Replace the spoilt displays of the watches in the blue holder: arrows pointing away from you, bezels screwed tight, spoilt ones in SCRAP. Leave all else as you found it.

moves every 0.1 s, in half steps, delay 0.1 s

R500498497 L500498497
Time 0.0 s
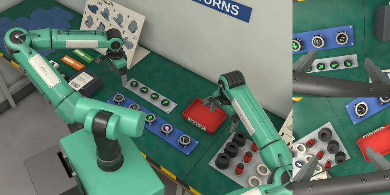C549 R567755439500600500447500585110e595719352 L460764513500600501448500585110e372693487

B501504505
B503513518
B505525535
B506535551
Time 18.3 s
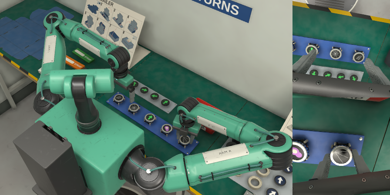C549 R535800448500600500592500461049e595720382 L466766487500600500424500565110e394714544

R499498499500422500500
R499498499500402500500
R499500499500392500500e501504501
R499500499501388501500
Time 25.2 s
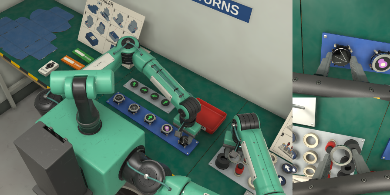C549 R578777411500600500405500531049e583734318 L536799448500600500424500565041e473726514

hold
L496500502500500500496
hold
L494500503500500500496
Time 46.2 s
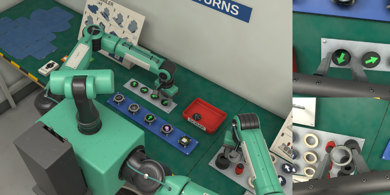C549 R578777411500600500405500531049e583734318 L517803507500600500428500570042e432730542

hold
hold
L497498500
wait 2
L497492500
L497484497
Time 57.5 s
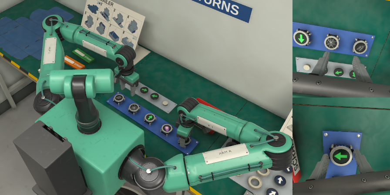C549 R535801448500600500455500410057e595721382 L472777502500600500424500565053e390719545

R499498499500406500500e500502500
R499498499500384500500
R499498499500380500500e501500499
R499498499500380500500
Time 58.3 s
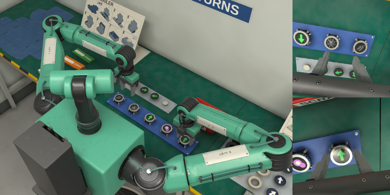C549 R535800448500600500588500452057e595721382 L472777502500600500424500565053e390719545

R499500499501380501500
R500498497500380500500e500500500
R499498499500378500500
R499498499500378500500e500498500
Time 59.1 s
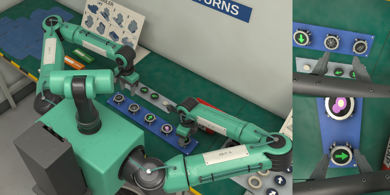C549 R535800448500600500531500595057e595722381 L472777502500600500424500565053e390719545

R499498499500384500500
R499500499500406500500e499500504
R500500500500434500460
R500498500500464500460
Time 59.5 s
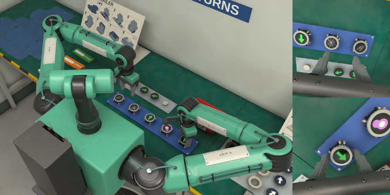C549 R535800448500600500458500591057e595722381 L472777502500600500424500565053e390719545

R499498499500488500460
R499498499500498500490
R499498499500506500490
R499498499500530500490
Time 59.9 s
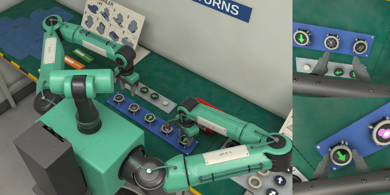C549 R535800448500600500449500586049e595722381 L472777502500600500424500565053e390719545

R499498499500558500500
R499498499501584499500e500496500
R499498499501602499500
R499498499500610500500
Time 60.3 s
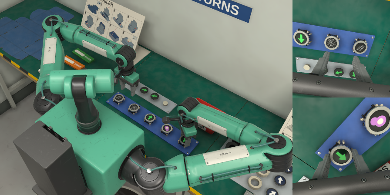C549 R535800448500600500494500600049e595722381 L472777502500600500424500565053e390719545

R499498499500610500500e501496499
R499498499500612500500
R499498499500612500500
R499500499500612500500e499502504
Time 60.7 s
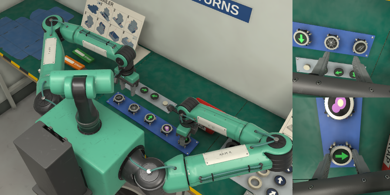C549 R535800448500600500568500573049e595722381 L472777502500600500424500565053e390719545

R499500499500612500500
R499498499501612499500e497496506
R499498499500612500500
R499498499500612500500e499496501
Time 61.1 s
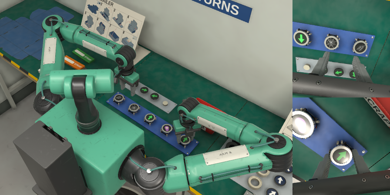C549 R535800448500600500600500501049e595722381 L472777502500600500424500565053e390719545

R499500499500612500500
R499498499499612499500
R499498499500612500500e497498506
R499498499500612500500
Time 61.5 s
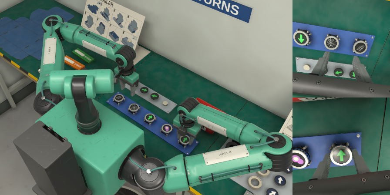C549 R535801448500600500569500428049e595722381 L472777502500600500424500565053e390719545

R499498499500610500500e500496500
R499500499500602500500
R499498499500590500500
R499498499500576500500e497500506
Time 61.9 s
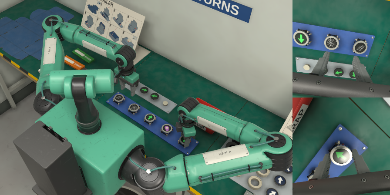C549 R535801448500600500500500400049e595721381 L472777502500600500424500565053e390719545

R499498499500562500500
R499498499500546500500
R499498499500534500500
R499498499500520500500
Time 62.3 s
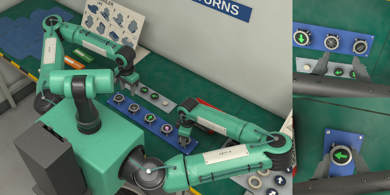C549 R535801448500600500462500408049e595721381 L472777502500600500424500565053e390719545

hold
hold
R500498497500504500512
hold
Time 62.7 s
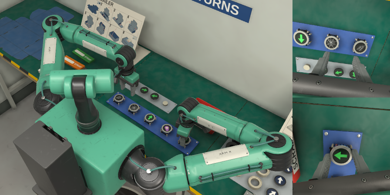C549 R535801448500600500457500410049e595721381 L472777502500600500424500565053e390719545

hold
hold
R500498500
R500490500
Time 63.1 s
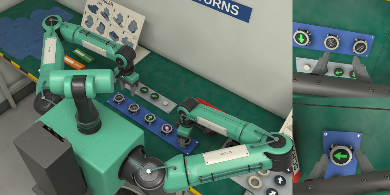C549 R535800448500600500456500410061e595721381 L472777502500600500424500565053e390719545

R497480500
R489474506500498500500e493480513
R476474516500494500500
R457480534500490500500
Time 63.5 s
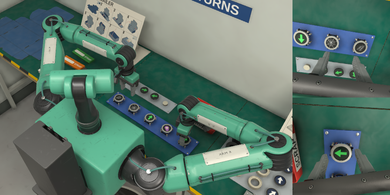C549 R533797449500600500457500410061e594718384 L472777502500600500424500565053e390719545

R440486548500488500500
R433492555500486500500
R433496553500486500500
R449500539500488500500e472492573
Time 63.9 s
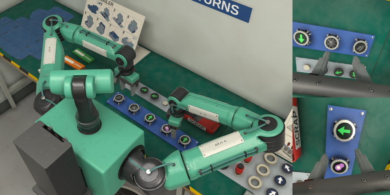C549 R521794460500600500465500406061e589716403 L472777502500600500424500565053e390719545

R467498523500492500500e478492546 L500498497
R486498509e491498519
R496498502503498500500e499504504
hold
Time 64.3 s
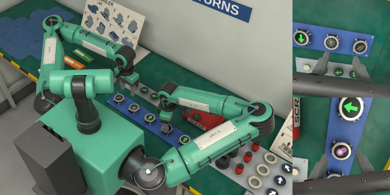C549 R515794464500600499470499405061e586715409 L472777502500600500424500565053e390719545

hold
hold
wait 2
R501498499
hold
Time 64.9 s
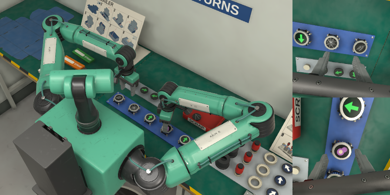C549 R516794464500600500470500405061e586715409 L472777502500600500424500565053e390719545

hold
hold
R499506499
R497514497500498500500
R497522497
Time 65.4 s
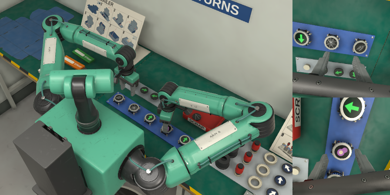C549 R515796464500600500471500404061e586716409 L472777502500600500424500565053e390719545

R497524497500498500500
R498520496500498500500
R500514497
hold
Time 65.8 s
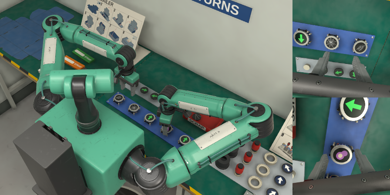C549 R515800464500600500472500404061e587718410 L472777502500600500424500565053e390719545

R499502499
R499500499
R499500499500500500460
R499500499500500500460
R500498497500500500460
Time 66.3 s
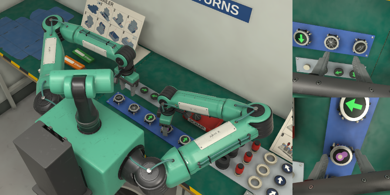C549 R515801464500600500472500404050e586719410 L472777502500600500424500565053e390719545

R500498497500500500490
R499498499500500500490
R499498499500500500490
hold
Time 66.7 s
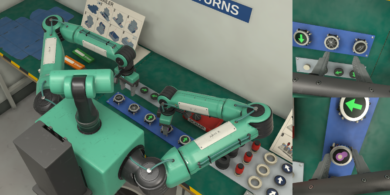C549 R515801464500600500472500404049e586719411 L472777502500600500424500565053e390719545

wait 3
R499500499500482500500
R499500499500458500500
R499498499500422500500e503504500
R499498499500394500500
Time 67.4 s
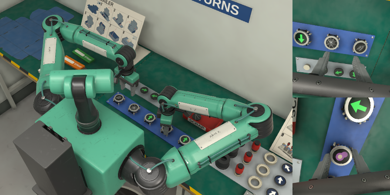C549 R515801464500600500492500400049e587719411 L472777502500600500424500565053e390719545

R500498500500382500500e500502500
R500498500501378501500
R501498499501378501500
R500498497500378500500e504510498
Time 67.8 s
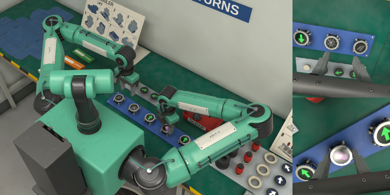C549 R515801464500600500570500429049e587721410 L472777502500600500424500565053e390719545

R499498499500378500500
R499500499500378500500e501506501
R499500499501378501500
R500498497501378501500e500502497
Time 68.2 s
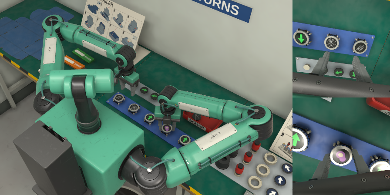C549 R515801464500600500600500509049e587722410 L472777502500600500424500565053e390719545

R500498497500378500500
R499498499500378500500
R499498499500378500500e503510500
R499498499500380500500
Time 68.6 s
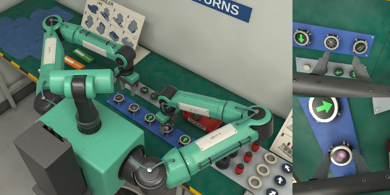C549 R515801464500600500556500583049e588723410 L472777502500600500424500565053e390719545

R499498499500380500500e499500501
R499500499500378500500
R499498499500378500500
R500498497500378500500e500504500
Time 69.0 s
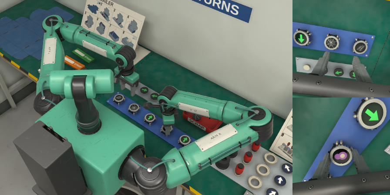C549 R515801464500600500472500596049e588724410 L472777502500600500424500565053e390719545

R500498497500378500500
R499498499500378500500
R499500499500378500500e503508500
R500500500500378500500
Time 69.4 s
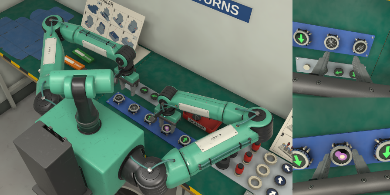C549 R515801464500600500408500539049e588725410 L472777502500600500424500565053e390719545

R501498499500378500500
R500498497500382500500e501502499
R499498499500404500500
R499498499500430500500
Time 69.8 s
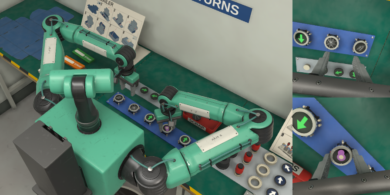C549 R515801464499600500410500456049e588725410 L472777502500600500424500565053e390719545

R500498497500460500500
hold
hold
hold
